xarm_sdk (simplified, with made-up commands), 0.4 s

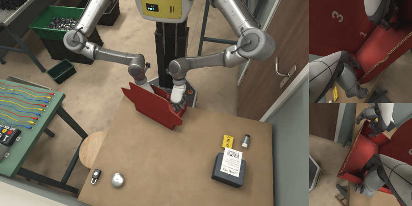R 470 -11 874, -7 -31 -95, 50 81 -31, 15, tips 15 28 134, 17 70 134, 7 47 76, -11 45 62. L 481 202 897, -10 40 -91, -96 21 20, 44, tips 12 -10 134, 16 -92 136, 7 -47 81, -11 -43 71. Base. Camera 1036 279 1808, -49 -21 -84, -28 96 -7
right.set_servo_cartesian([470.3, -11.2, 874.1, -162.0, 5.4, 150.4])
right.set_gripper_position(121)
right.move_thumb(14.8, 27.7, 133.9)
right.move_index(17.0, 70.0, 134.4)
right.move_middle(7.0, 47.4, 76.0)
right.move_ring(-10.6, 44.9, 61.6)
left.set_servo_cartesian([480.8, 202.5, 897.5, 167.9, 21.0, -107.0])
left.set_gripper_position(360)
left.move_thumb(11.9, -9.6, 133.9)
left.move_index(16.2, -92.3, 135.6)
left.move_middle(6.6, -47.1, 80.6)
left.move_ring(-10.6, -43.1, 71.0)
base.move(0.0, 0.0, 0.0)

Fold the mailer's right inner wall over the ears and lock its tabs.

right.set_servo_cartesian([471.4, -11.4, 879.9, -156.3, 5.8, 150.0])
right.set_gripper_position(150)
right.move_thumb(14.4, 26.6, 134.4)
right.move_index(15.8, 75.4, 136.0)
right.move_middle(7.0, 46.4, 80.0)
right.move_ring(-10.6, 43.4, 76.0)
left.set_servo_cartesian([476.6, 206.2, 882.7, 165.0, 20.1, -108.0])
left.set_gripper_position(367)
left.move_thumb(11.5, -9.5, 133.8)
left.move_index(14.8, -93.8, 135.5)
left.move_middle(6.8, -47.1, 80.1)
left.move_ring(-11.9, -43.7, 72.5)
base.move(0.1, 0.0, 0.0)
